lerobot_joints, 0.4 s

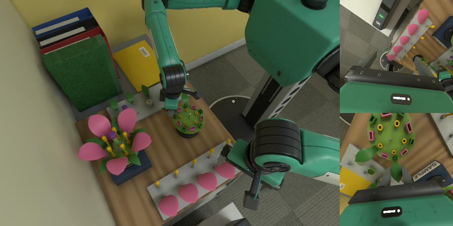R joints 95 23 -98 98 -88 84 -70, 575 -41 954, 3 -2 -100, 58 81 0, 30. L joints 122 52 -104 97 -70 99 -112, 575 319 1158, 0 -1 -100, 42 -91 0, 110. Torso joints 611. Base. Camera 799 349 1716, -24 -43 -87, -87 50 -1
{"right_j1.pos": 95.4, "right_j2.pos": 23.0, "right_j3.pos": -97.8, "right_j4.pos": 97.8, "right_j5.pos": -88.0, "right_j6.pos": 84.0, "right_j7.pos": -69.9, "right_grip.pos": 27, "left_j1.pos": 121.6, "left_j2.pos": 52.5, "left_j3.pos": -103.9, "left_j4.pos": 96.7, "left_j5.pos": -69.7, "left_j6.pos": 99.0, "left_j7.pos": -111.7, "left_grip.pos": 100, "t1.pos": 611.3, "forward.pos": 0.0, "left.pos": 0.0, "turn_left.pos": 0.0}

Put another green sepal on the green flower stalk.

{"right_j1.pos": 95.3, "right_j2.pos": 23.0, "right_j3.pos": -97.9, "right_j4.pos": 97.9, "right_j5.pos": -88.1, "right_j6.pos": 83.9, "right_j7.pos": -69.9, "right_grip.pos": 0, "left_j1.pos": 121.6, "left_j2.pos": 52.5, "left_j3.pos": -103.9, "left_j4.pos": 96.6, "left_j5.pos": -69.7, "left_j6.pos": 99.0, "left_j7.pos": -111.7, "left_grip.pos": 100, "t1.pos": 611.3, "forward.pos": 0.2, "left.pos": 0.0, "turn_left.pos": 0.0}
